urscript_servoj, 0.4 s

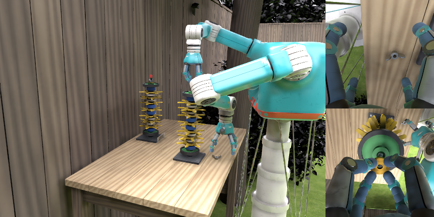R joints 111 27 -83 89 -68 84 133, 403 12 385, 0 -1 -100, -63 78 -1, 18, tips 0 -15 122, 17 0 123, 0 17 123, -17 0 122. L joints 72 20 -100 115 -119 73 151, 242 41 76, 0 0 -100, 82 57 0, 118, tips 0 66 123, 66 0 123, 0 -66 123, -66 0 123. Torso joints 464. Base. Camera 316 1302 543, 17 -96 -22, -98 -17 1
servoj([1.9377, 0.4797, -1.4454, 1.5489, -1.1852, 1.4702, 2.3178]) # right
rq_move(218) # right
set_thumb([0.000, -0.015, 0.122]) # right
set_index([0.017, 0.000, 0.123]) # right
set_middle([0.000, 0.017, 0.123]) # right
set_ring([-0.017, 0.000, 0.122]) # right
servoj([1.2516, 0.3518, -1.7429, 2.0126, -2.0817, 1.2777, 2.6270]) # left
rq_move(15) # left
set_thumb([0.000, 0.066, 0.123]) # left
set_index([0.066, 0.000, 0.123]) # left
set_middle([0.000, -0.066, 0.123]) # left
set_ring([-0.066, 0.000, 0.123]) # left
set_torso([0.464])
set_base([0.000, 0.000, 0.0000])

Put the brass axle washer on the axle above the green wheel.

servoj([1.9371, 0.4746, -1.4478, 1.5496, -1.1865, 1.4684, 2.3221]) # right
rq_move(247) # right
set_thumb([0.000, 0.000, 0.113]) # right
set_index([-0.009, 0.000, 0.107]) # right
set_middle([0.000, -0.007, 0.108]) # right
set_ring([0.006, 0.000, 0.108]) # right
set_index([0.066, 0.000, 0.124]) # left
set_ring([-0.066, 0.000, 0.124]) # left
